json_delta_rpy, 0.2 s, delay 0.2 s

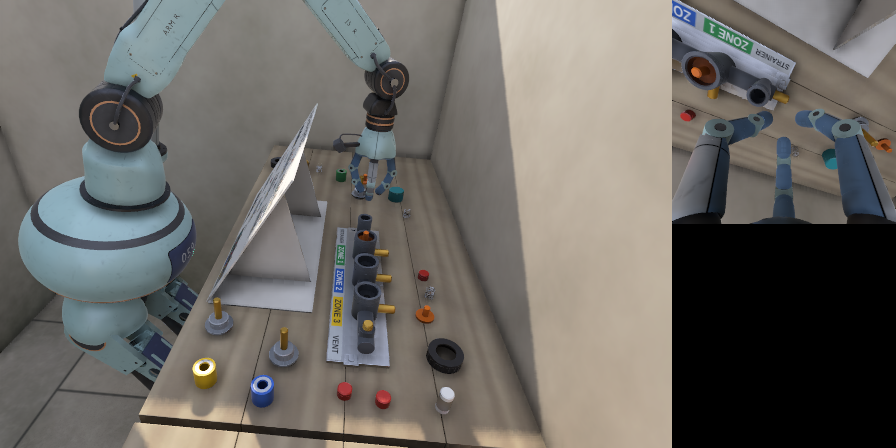R 450 104 110, 0 -1 -100, 9 100 -1, 31, tips 0 -23 146, 21 12 146, -20 11 146. Base. Camera 370 -713 521, 1 85 -53, 100 4 8

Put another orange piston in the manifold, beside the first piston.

{"arm": {"position": {"x": 1.7, "y": 43.1, "z": -1.1}, "grip": 0.21}}
